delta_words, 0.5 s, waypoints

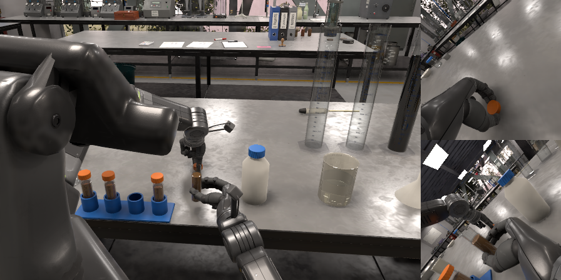R -31 490 718, -81 9 58, 59 0 81, 23, tips 15 27 124, 23 65 125, 6 64 125, -10 43 56, -22 42 51. L -42 553 944, 0 100 0, 14 0 -99, 28, tips 15 -25 125, 24 -67 126, 7 -69 125, -10 -40 66, -21 -39 59. Camera 568, 0 44 90, 100 0 0

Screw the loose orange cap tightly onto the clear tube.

R right 0 close 15t501517495i499493498m499490496r500500500l501500500 L right 0 close 18t501486496i499506499m500505499r500500497l501499497
